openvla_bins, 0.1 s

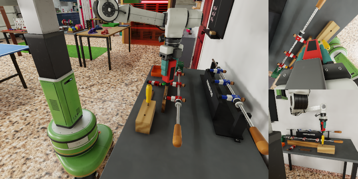R 161 -85 690, 0 87 50, -85 27 -46, 46. Base. Camera 1366, 0 -86 -50

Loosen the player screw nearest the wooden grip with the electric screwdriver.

135 126 133 128 115 121 99 128 128 128
